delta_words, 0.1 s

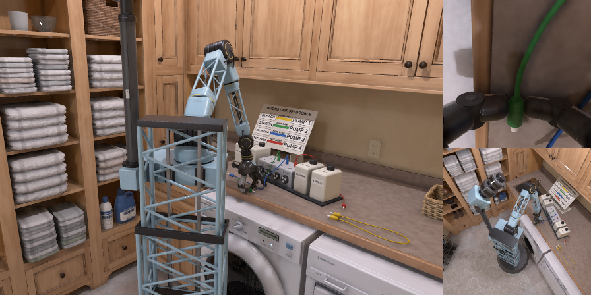R 168 706 1659, 11 99 -4, 63 -4 78, 11, tips 0 -19 156, 30 119 162, 0 15 158, -30 114 166. Base. Camera 1669, 1 27 96, 100 -2 0

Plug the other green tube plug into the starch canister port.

R near 1 tipaway 0 close 11t500513493i500492506m500479487r500495504 B500500500
